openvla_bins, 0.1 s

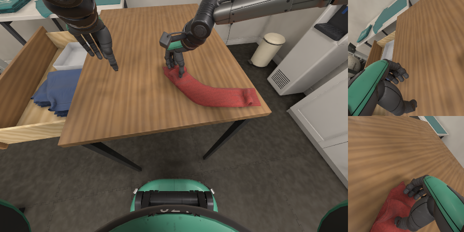R 5 -187 492, 2 54 84, -57 -69 45, 55, tips 15 11 125, 21 81 125, 4 81 125, -13 82 122, -28 84 109. L -184 -167 359, 0 50 86, 50 75 -44, 52, tips 15 -13 124, 21 -80 125, 4 -80 125, -12 -81 122, -28 -83 109. Base. Head 0 46. Camera 1186, 0 -51 -86

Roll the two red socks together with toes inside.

129 129 128 128 128 128 120 128 128 128 128 128 128 128 128 128 128 128 128 128 128 128 128 128 128 128 128 128 138 128 128 128 128 128 128 128 128 128 128 128 128 128 128 128 128 128 128 128 128
